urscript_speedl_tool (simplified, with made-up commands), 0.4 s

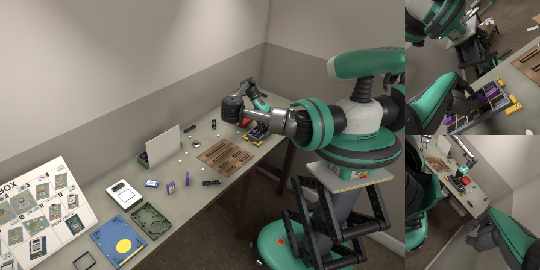R 864 642 1149, 0 100 1, -87 0 49, 3, tips 15 34 124, 16 60 125, 6 43 74, -10 40 66, -22 39 60. L 305 880 1211, 4 100 -3, -72 5 69, 0, tips 15 -36 124, 16 -58 126, 7 -45 63, -10 -42 56, -22 -42 50. Base. Camera 964, 0 62 78, 100 0 0

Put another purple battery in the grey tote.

right: speedl(in_tool([0.000, 0.000, 0.000, 0.00, 0.00, 0.00]), a=5)
right: rq_move(247)
right: set_thumb([0.000, 0.000, 0.000])
right: set_index([0.000, 0.000, 0.000])
right: set_middle([0.000, 0.000, 0.000])
right: set_ring([0.000, 0.000, 0.000])
right: set_little([0.000, 0.000, 0.000])
left: speedl(in_tool([0.000, 0.001, 0.021, 0.00, 0.00, 0.00]), a=5)
left: rq_move(254)
left: set_thumb([0.000, 0.000, 0.000])
left: set_index([0.000, 0.000, 0.000])
left: set_middle([0.000, 0.000, 0.000])
left: set_ring([0.000, 0.000, 0.000])
left: set_little([0.000, 0.000, 0.000])
set_base([0.000, 0.000, 0.000])
